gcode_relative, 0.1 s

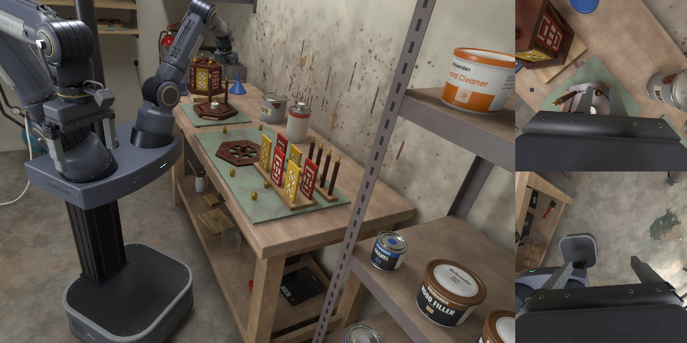R 330 -330 1187, 0 0 -100, 0 -100 0, 110. L 5 772 1083, -3 35 -94, 100 9 0, 30. Base. Camera 897 -729 1546, -35 79 -51, 89 45 10

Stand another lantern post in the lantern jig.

T2 G91 G1 X16.1 Y-10.8 Z10.0 A0.0 B-0.2 C-2.0 S33.6
